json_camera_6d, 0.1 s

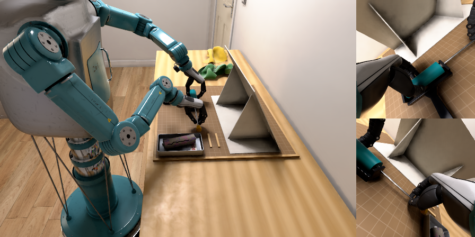R 80 9 997, 21 80 56, 98 -21 -8, 1, tips 16 39 124, 22 55 126, 4 55 125. L 77 -111 1154, -13 86 49, -99 -10 -9, 29, tips 16 -24 124, 21 -67 125, 4 -68 125. Camera 638, 0 -81 -59
{"right": {"position": [0.080, 0.009, 0.997], "rotation": [-0.053, -0.566, 0.823, 0.975, -0.206, -0.079], "gripper": 0.001, "thumb": [0.016, 0.039, 0.124], "index": [0.022, 0.055, 0.126], "middle": [0.004, 0.055, 0.125]}, "left": {"position": [0.077, -0.111, 1.154], "rotation": [0.025, 0.493, -0.870, -0.991, -0.102, -0.087], "gripper": 0.029, "thumb": [0.016, -0.024, 0.124], "index": [0.021, -0.067, 0.125], "middle": [0.004, -0.068, 0.125]}}

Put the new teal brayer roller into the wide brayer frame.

{"right": {"position": [0.080, 0.006, 1.002], "rotation": [-0.053, -0.566, 0.823, 0.975, -0.207, -0.079], "gripper": 0.000, "thumb": [0.017, 0.051, 0.120], "index": [0.021, 0.048, 0.123], "middle": [0.005, 0.051, 0.123]}, "left": {"position": [0.077, -0.110, 1.156], "rotation": [0.025, 0.495, -0.869, -0.991, -0.103, -0.088], "gripper": 0.014, "thumb": [0.017, -0.046, 0.118], "index": [0.020, -0.055, 0.122], "middle": [0.005, -0.061, 0.123]}}
